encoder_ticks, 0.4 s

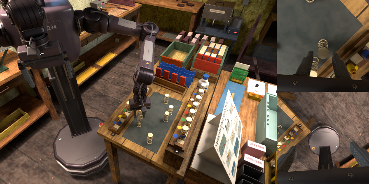R joints 165 0 -141 98 -24 67 -165, 443 -12 495, 0 0 -100, 0 -100 0, 110. L joints 60 68 -82 101 -72 -15 102, 412 341 92, 0 0 -100, -31 -95 0, 39. Torso joints 792. Base. Camera 986 46 864, -66 33 -68, 43 90 2
3923,2042,441,3168,1770,2815,172,110,2729,2818,1114,3198,1228,1880,3210,39,792,0,0,2048

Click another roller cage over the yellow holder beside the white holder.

3923,2042,441,3168,1770,2815,172,110,2693,2791,1100,3152,1280,1865,3181,39,792,0,0,2048
